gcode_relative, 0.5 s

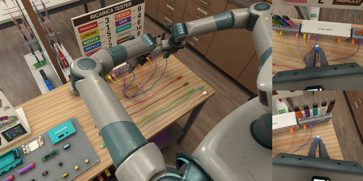R 668 -313 122, 36 -14 -92, -37 -93 0, 11. L 689 -66 122, 37 11 -92, 28 -96 -1, 15. Base. Camera 89 318 876, 49 -35 -80, -57 -82 1

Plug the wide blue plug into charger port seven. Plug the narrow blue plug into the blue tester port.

T1 G91 G1 X31.5 Y-10.8 Z-15.0 A-0.4 B0.3 C15.9 S0.3
T2 G91 G1 X43.6 Y-35.4 Z-61.1 A0.0 B0.3 C-11.2 S0.0
